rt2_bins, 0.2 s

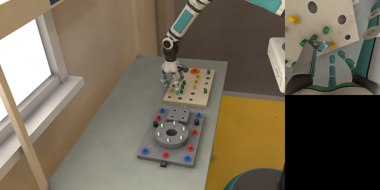R 608 -204 67, 0 0 -100, 100 5 0, 36, tips 0 -26 147, 112 -36 129, 15 21 146, -16 21 147, -113 -37 129. Base. Camera 439 1168 942, 20 -80 -56, -98 -19 -8

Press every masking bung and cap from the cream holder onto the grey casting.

0 128 128 125 128 128 128 199 128 130 128 128 128 128 128 127 128 129 127 128 128 128 128 128 128 128
